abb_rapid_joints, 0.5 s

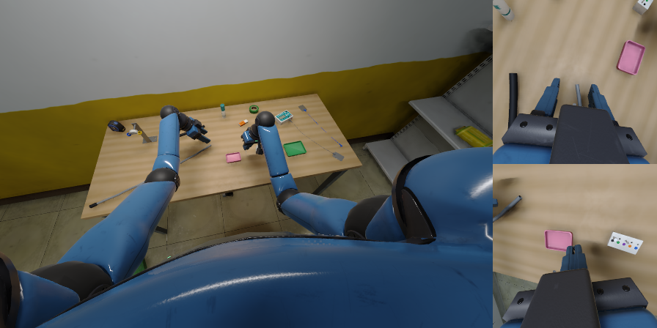R joints -5 19 97 17 -103 0, 576 -110 88, 19 30 -94, 21 -94 -25, 3. L joints -2 43 52 29 -88 -77, 693 87 76, 9 -49 -87, -99 -17 0, 54. Torso joints 656. Camera 96 -13 765, 49 -10 -87, -20 -98 0
T_ROB_R: MoveAbsJ [-5.1,19.0,97.4,16.5,-102.7,-0.1], vmax, fine, tool0;
T_ROB_R: g_MoveTo 2.7;
T_ROB_L: MoveAbsJ [-1.8,42.9,52.1,29.3,-88.5,-77.4], vmax, fine, tool0;
T_ROB_L: g_MoveTo 54.0;
Set_torso [655.9];

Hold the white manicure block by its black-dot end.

T_ROB_R: MoveAbsJ [1.9,6.6,110.1,21.2,-84.8,-10.5], vmax, fine, tool0;
T_ROB_R: g_MoveTo 0.5;
T_ROB_L: MoveAbsJ [-13.4,40.9,55.7,29.0,-89.8,-76.5], vmax, fine, tool0;
